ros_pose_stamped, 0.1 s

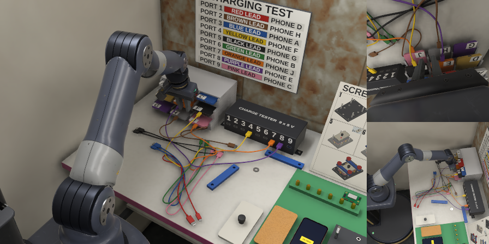R 672 141 94, 27 2 -96, -11 99 0, 19. Base. Camera -325 -537 980, 65 44 -62, 55 -83 -2
pose: {position: {x: 0.6724, y: 0.1413, z: 0.0942}, orientation: {x: -0.053, y: 0.989, z: 0.005, w: 0.135}}
gripper: {position: 0.0187}
base: {forward: 0.0000, left: 0.0000, turn_left: 0.000}

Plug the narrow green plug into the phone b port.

pose: {position: {x: 0.6528, y: 0.1033, z: 0.0939}, orientation: {x: -0.121, y: 0.983, z: 0.014, w: 0.134}}
